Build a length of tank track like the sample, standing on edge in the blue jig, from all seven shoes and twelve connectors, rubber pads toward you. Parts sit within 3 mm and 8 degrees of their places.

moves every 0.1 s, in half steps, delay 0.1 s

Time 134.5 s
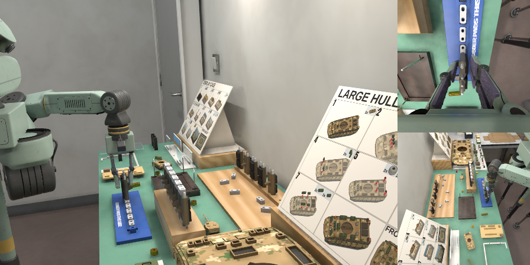C513 R439599527500600500403500474029e351542551

R506442500500498500500
R515422500500490500500e521474499
R538418497500468500500e554482516
R565428496500444500507e588486529
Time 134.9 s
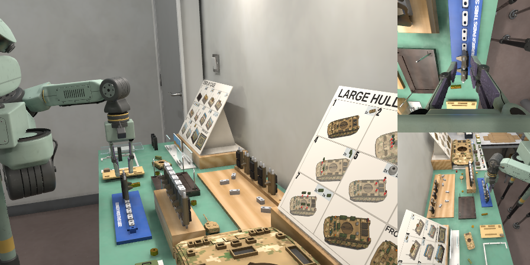C513 R440588527500600500404500471029e353540550

R584444495500426500500e607492532
R584460493500418500500e610502529
R586470494500414500500e607500519
R588478494500414500500e598488505
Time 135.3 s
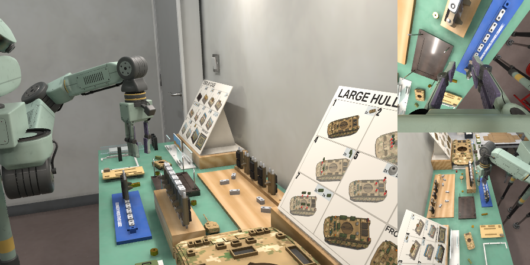C513 R458574526500600500437500422035e380538558

R593484493500414500500e596488498
R593490493502416499500e587484492
R593496493502414499500e578468479
R592498495501414498500e578480479
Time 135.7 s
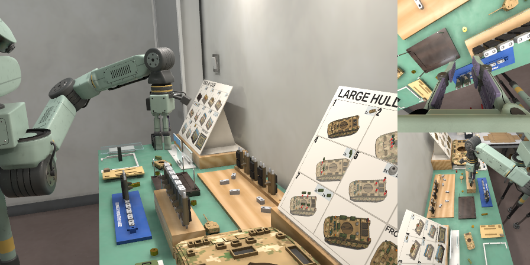C513 R479571525499600500497500400035e400533555

R594500496501414498500e581496482
R597506494501412498500e588510481
R595510494502412499500e583502474
R593510493502414499500e578500469
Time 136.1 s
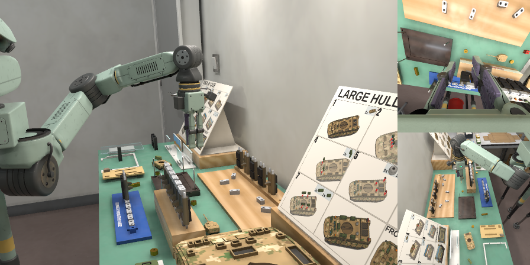C513 R499571524499600499559500419035e419533551

R592510495503416497500e578510469
R594516496501414498500e577512464
R592518495501414498500e574504455
R595518494502414499500e576504447
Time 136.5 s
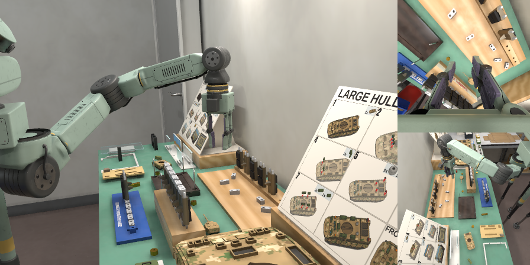C513 R519574523499600499596501472036e437534542

R599522493503428497500
R603526494503444497500
R603532494501464498500
R594540496501486498500
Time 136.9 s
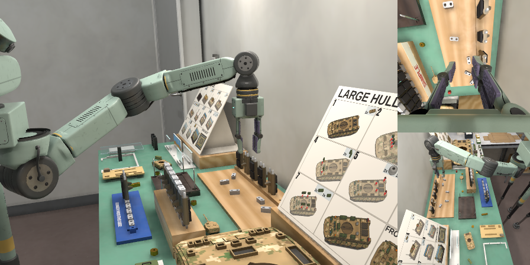C513 R538578521499600500598501519036e452537531

R567546497
R533544498
R512528503
hold
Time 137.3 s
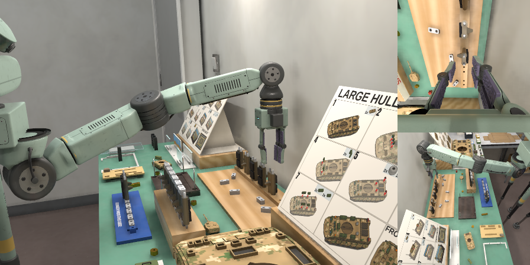C513 R553586520499600499597501525036e465545518

hold
hold
hold
R500514500
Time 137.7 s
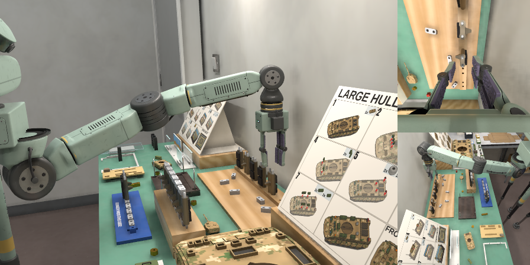C513 R553588521500600500597500525036e465546519

R500526500
R500538500
R500540500
R500536500
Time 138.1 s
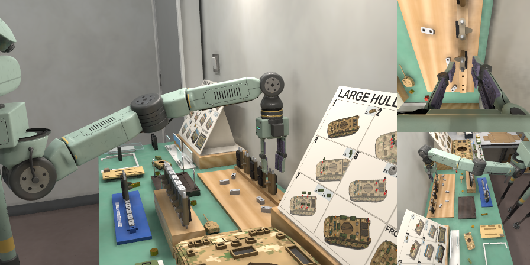C513 R553595520500600500597500525035e464548522

R500530500
R499518502
hold
hold
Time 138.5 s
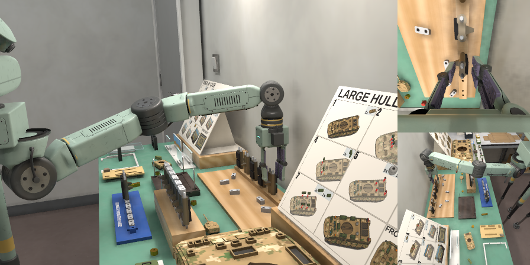C513 R553599521500600500597500525036e464550523

R501498498500500500464
hold
R500500500
hold
hold
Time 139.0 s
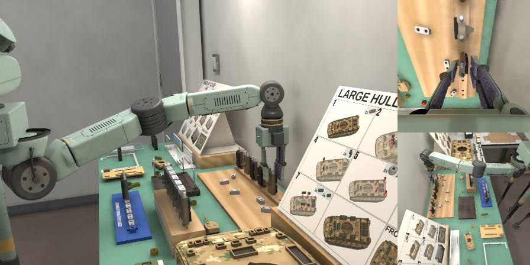C513 R553599520500600500597500525021e464550523

hold
hold
hold
hold
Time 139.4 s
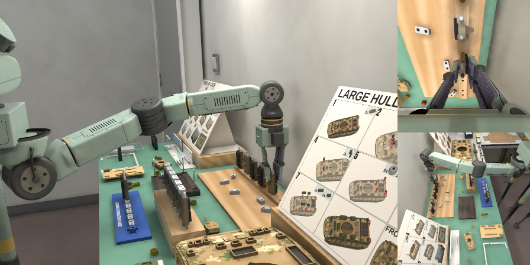C513 R553599521500600500597500525018e464550523

hold
R500484500
R498464499
R490446499
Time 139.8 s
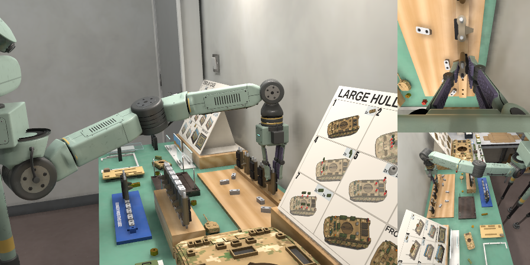C513 R553597521500600500597500525018e464550523

R477438500500504500500
R452434500500520500500
R428432498500538500500
R416436499500558500500
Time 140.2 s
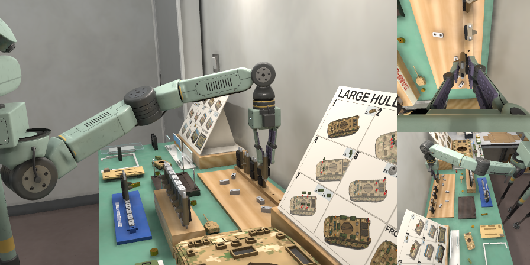C513 R546584520500600501599499515018e459542526

R412440496499576502500
R412446496499584504500
R414450498499586504500
R411452500499586502500
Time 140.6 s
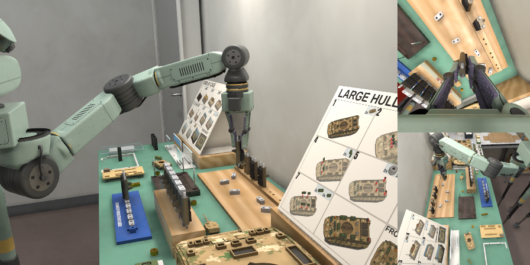C513 R524569519501600501587500451018e439533540

R410458497498584501500
R406462496499586504500
R403468498499586504500e440512538
R402474497499586502500e442522541
